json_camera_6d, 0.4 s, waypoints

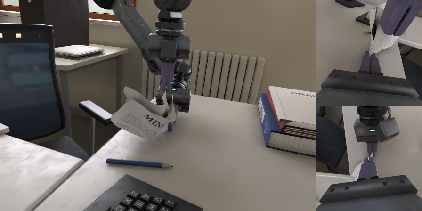R 20 -48 591, -5 93 37, 100 7 -3, 1. L 24 49 618, -21 70 -68, -98 -14 15, 6. Base. Camera 291, 7 -93 -36
{"right": {"position": [0.020, -0.048, 0.591], "rotation": [0.053, -0.364, 0.930, 0.997, 0.069, -0.030], "gripper": 0.001}, "left": {"position": [0.024, 0.049, 0.618], "rotation": [-0.013, -0.698, -0.716, -0.978, -0.139, 0.153], "gripper": 0.006}, "base": [0.000, 0.000, 0.000]}

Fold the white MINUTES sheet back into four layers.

{"right": {"position": [0.020, -0.048, 0.591], "rotation": [0.054, -0.364, 0.930, 0.997, 0.070, -0.031], "gripper": 0.000}, "left": {"position": [0.024, 0.049, 0.618], "rotation": [-0.013, -0.698, -0.716, -0.979, -0.138, 0.153], "gripper": 0.007}, "base": [0.000, 0.000, -0.001]}
